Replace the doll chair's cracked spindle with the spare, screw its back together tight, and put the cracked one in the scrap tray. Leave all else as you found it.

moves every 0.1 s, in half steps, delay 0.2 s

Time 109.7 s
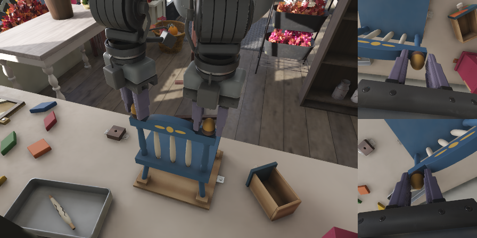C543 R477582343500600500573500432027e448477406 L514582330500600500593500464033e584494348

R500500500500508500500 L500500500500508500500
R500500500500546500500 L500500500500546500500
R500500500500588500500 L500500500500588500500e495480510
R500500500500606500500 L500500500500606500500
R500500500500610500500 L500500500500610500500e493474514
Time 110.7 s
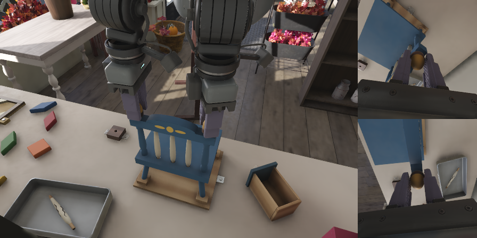C543 R477582342500600500455500411027e439487403 L515582329500600500493500400026e581486353

R500500502500610500500 L498500502500610500500e496488508
R500500502500610500500 L498500502500610500500
R500500502500610500500e496508498 L498500502500610500500e500498502
R500500502500608500500e500498502 L498500502500610500500e504506498
R502500502500608500500e502496502 L498500502500610500500
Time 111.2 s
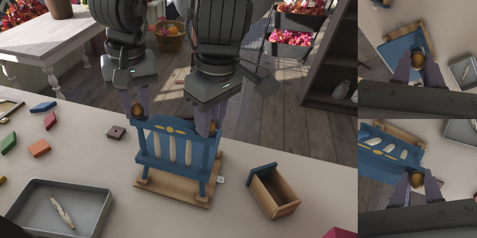C543 R477582342500600500400500494027e436493401 L515582329500600500410500456026e580482356

R502500502500610500500e500500500 L500500502500610500500e502502498
R502500502500610500500e500498500 L500502502500610500500
R502500502500610500500e500500500 L500502502502610500500e502502498
R502500502500610500500e500498502 L500502502500610500500e504508496
R502500502500610498500e500500500 L500502502500610500500
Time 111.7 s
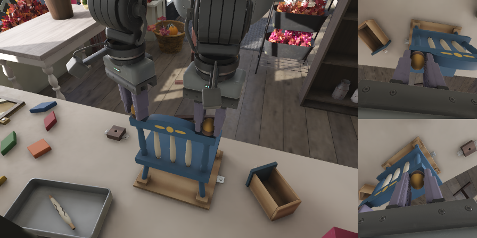C543 R477582342500600500444500583027e436493401 L514582329500600500417500555026e580482356

R504500502500610498500e500498500 L500502502500610500500e500500500
R504500500500610500500e500500500 L500502502500610500500
R504500500500608500500e500500500 L500502502500608500500e502504498
R504500500500608498500e498500500 L500502502500610500500e502506496
R502500500498610498500e500498502 L500502502500610500500e502504496
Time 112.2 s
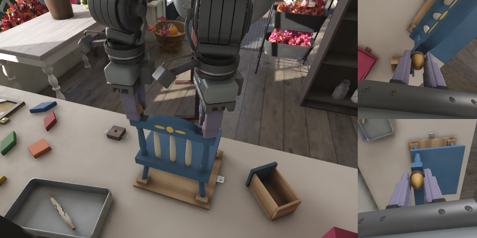C543 R477582343499600500543500590027e436493401 L514582329500600500506500600026e580482356

R502500500498610500500e498502500 L500502500500610500500e502504498
R502502498500610500500e496512496 L500502500500610500500e500500500
R502502498500610500500e498504498 L500502500500610500500
R502502498498602500500e498502500 L500502500500602500500
R502502498498564500500 L500502500500564500500
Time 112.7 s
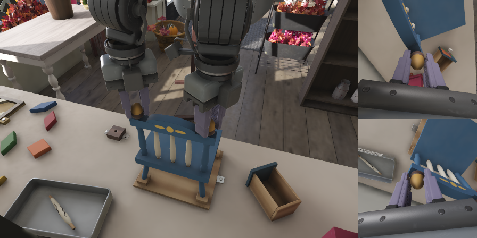C543 R477582343500600500600500509027e436493401 L514582330500600500589500546026e579481357

hold
R500500498500504500500
hold
hold
R500500498500498500510 L500502500500500500510
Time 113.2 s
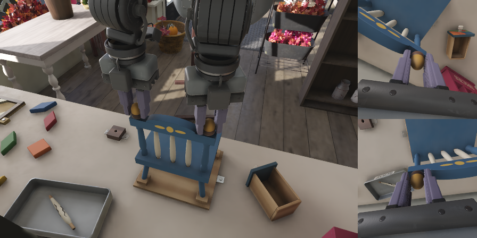C543 R477582343500600500595500469027e435494401 L514582330500600500600500509026e578479358

R500500498500498500508 L500502500500500500508
hold
hold
hold
R500502500
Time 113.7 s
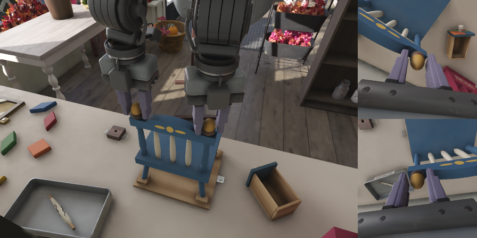C543 R477582342500600500595500470035e435494401 L514583330500600500600500508034e578479358

R500502500500492500500 L500498500500490500500
R500500500500454500500 L500498500500452500500
R500498500498412500500e508478508 L500500500500412500500
R502500500498394500500 L500500498500394500500
R500500502500390500500e514474507 L500500498500390500500
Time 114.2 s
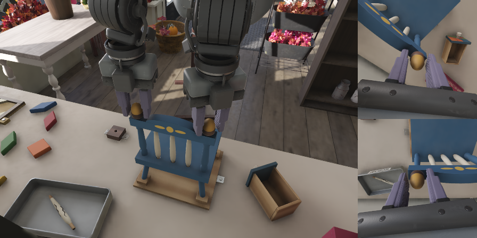C543 R477583342500600500600500504035e436492401 L514583330500600500591500542034e579482356

R500500500500390500500 L500500500500390500500
R500500500500390500500e518472507 L500500500500390500500
R500500500500390500500 L500500500500390500500
R500500500500390500500 L500500500500390500500
R500500500500390500500 L500500500500392500500
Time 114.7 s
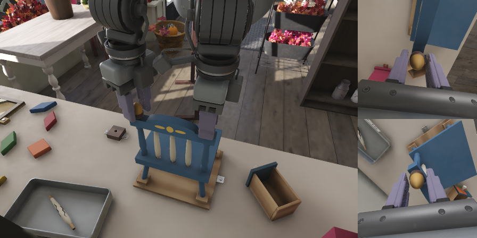C543 R477583343500600500547500588035e441485403 L514582330500600500510500600034e583489351

R500500500500390500500e512486503 L500502500500390500500e503518490
R500500500500390500500e504496502 L500502500500390500500e500502498
R500500500498390500500e502498502 L500500500500390500500
R500500500498392500500e498500500 L500498500502390500500e498496502
R500498500500390500500e500498500 L500500500502390500500
